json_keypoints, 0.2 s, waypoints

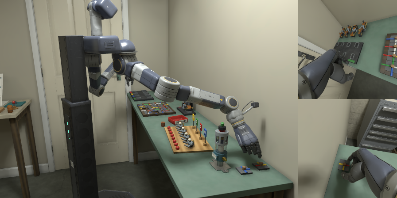R 414 -751 62, 44 -15 -89, -56 -82 -14, 20, tips 15 23 124, 15 71 125, 6 43 74, -10 40 66, -21 39 59. L 503 466 173, 1 0 -100, -91 -42 0, 20, tips 15 -22 125, 15 -72 126, 6 -44 74, -10 -40 66, -21 -40 59. Base. Camera -519 -1276 566, 55 79 -25, 82 -58 -2
{"right": {"points": [361.8, -732.5, 168.1, 425.2, -734.4, 64.2, 403.1, -766.7, 58.9], "thumb": [14.8, 22.6, 124.4], "index": [15.3, 71.1, 125.2], "middle": [6.1, 43.2, 74.2], "ring": [-9.8, 39.9, 65.5], "little": [-21.5, 39.5, 59.4]}, "left": {"points": [502.0, 466.1, 293.0, 484.4, 457.7, 172.9, 520.9, 474.6, 173.1], "thumb": [14.9, -22.5, 124.5], "index": [14.8, -71.8, 125.9], "middle": [6.4, -43.7, 74.0], "ring": [-9.6, -40.4, 65.8], "little": [-21.5, -39.6, 59.1]}, "base": [0.0, 0.0, 0.000]}

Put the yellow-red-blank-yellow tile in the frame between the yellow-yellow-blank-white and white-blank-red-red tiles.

{"right": {"points": [360.3, -746.4, 162.8, 425.0, -754.4, 60.1, 401.0, -785.3, 55.0], "thumb": [14.7, 22.5, 124.4], "index": [15.0, 70.0, 125.1], "middle": [6.0, 43.3, 74.5], "ring": [-9.9, 39.9, 65.7], "little": [-20.8, 39.6, 59.0]}, "left": {"points": [502.0, 466.5, 292.9, 484.3, 457.9, 172.8, 520.8, 474.8, 173.0], "thumb": [15.0, -22.6, 124.5], "index": [14.7, -71.4, 125.9], "middle": [6.6, -43.1, 73.4], "ring": [-9.6, -40.1, 65.2], "little": [-21.8, -39.6, 59.2]}, "base": [0.0, 0.2, 0.000]}
